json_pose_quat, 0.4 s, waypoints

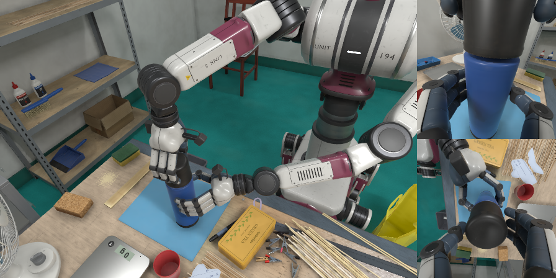R 666 -305 250, 0 0 -100, 99 17 0, 71, tips 0 -45 145, 23 40 146, 0 44 146, -23 40 147. L 665 -300 135, 51 -84 -15, -85 -52 0, 66, tips 0 45 144, 23 -39 147, 0 -39 146, -23 -39 147. Camera 1009 40 749, -62 -43 -66, -51 86 -7
{"right": {"position": [0.666, -0.305, 0.250], "rotation": [0.001, 0.644, 0.765, 0.000], "gripper": 0.071, "thumb": [0.000, -0.045, 0.145], "index": [0.023, 0.040, 0.146], "middle": [0.000, 0.044, 0.146], "ring": [-0.023, 0.040, 0.147]}, "left": {"position": [0.665, -0.300, 0.135], "rotation": [0.319, 0.662, -0.371, 0.567], "gripper": 0.066, "thumb": [0.000, 0.045, 0.144], "index": [0.023, -0.039, 0.147], "middle": [0.000, -0.039, 0.146], "ring": [-0.023, -0.039, 0.147]}}

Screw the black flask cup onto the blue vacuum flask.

{"right": {"position": [0.667, -0.305, 0.250], "thumb": [0.000, -0.047, 0.145], "index": [0.023, 0.032, 0.146], "middle": [0.000, 0.043, 0.146], "ring": [-0.023, 0.034, 0.147]}, "left": {"gripper": 0.052, "thumb": [0.000, 0.020, 0.141], "index": [0.023, -0.023, 0.144], "middle": [0.000, -0.025, 0.144], "ring": [-0.023, -0.024, 0.144]}}
